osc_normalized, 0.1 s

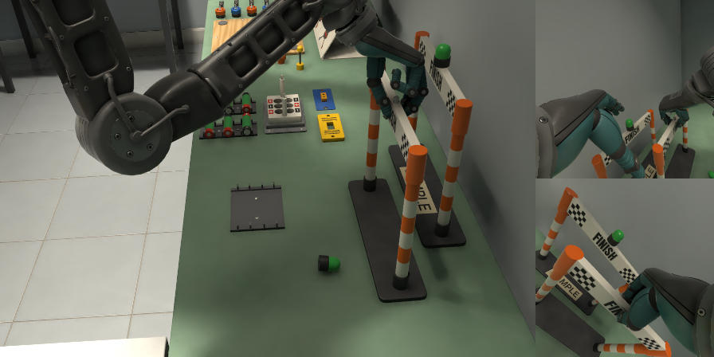R 497 -147 268, 3 -27 -96, 100 6 2, 7, tips 14 35 124, 22 57 125, 5 57 125, -10 43 56. L 511 53 381, 3 -53 -85, -81 48 -33, 96, tips 15 12 123, 21 -106 124, 4 -106 125, -13 -107 122. Camera 285 -943 757, 0 79 -61, 100 -4 -5

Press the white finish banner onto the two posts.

[0.000, 0.000, 0.000, 0.000, 0.005, -0.001, 1.00, 0.000, 0.000, 0.000, 0.000, 0.000, 0.000, 0.000, 0.000, 0.000, 0.000, 0.000, 0.000, 0.000, 0.000, 0.000, 0.000, 0.000, 0.000, -1.00, 0.000, 0.000, 0.000, 0.000, 0.000, 0.000, 0.000, 0.000, 0.000, 0.000, 0.000, 0.000]
